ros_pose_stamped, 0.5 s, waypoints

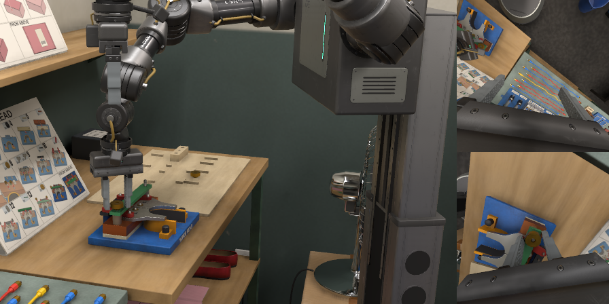R 567 -18 103, 0 0 -100, 98 22 0, 37. L 572 273 421, 0 0 -100, 0 100 0, 110. Base. Camera 580 1498 665, -17 -95 -28, -99 16 3
right_pose: {position: {x: 0.5671, y: -0.0176, z: 0.1026}, orientation: {x: 0.625, y: 0.780, z: -0.001, w: 0.000}}
right_gripper: {position: 0.0369}
left_pose: {position: {x: 0.5715, y: 0.2726, z: 0.4212}, orientation: {x: 0.000, y: -1.000, z: 0.000, w: 0.001}}
left_gripper: {position: 0.1100}
base: {forward: 0.0000, left: 0.0000, turn_left: 0.000}

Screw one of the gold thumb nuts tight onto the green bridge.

right_pose: {position: {x: 0.5671, y: -0.0176, z: 0.1029}, orientation: {x: 0.329, y: 0.944, z: -0.001, w: 0.000}}
left_pose: {position: {x: 0.5716, y: 0.2724, z: 0.4214}, orientation: {x: 0.000, y: -1.000, z: 0.000, w: 0.001}}
